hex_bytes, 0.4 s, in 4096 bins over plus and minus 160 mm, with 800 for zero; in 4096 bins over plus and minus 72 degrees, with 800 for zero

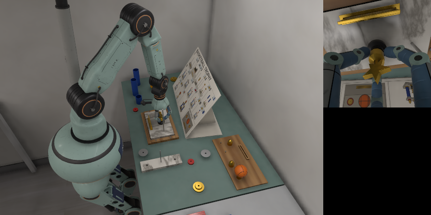R -45 948 983, 0 100 1, 46 0 89, 27, tips 0 -22 146, 19 11 146, -18 10 146. Base. Camera 1010, -3 66 75, 100 4 0

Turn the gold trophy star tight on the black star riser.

7FA7FD8008008002A8CA68007F480180E80F801800800800800800800
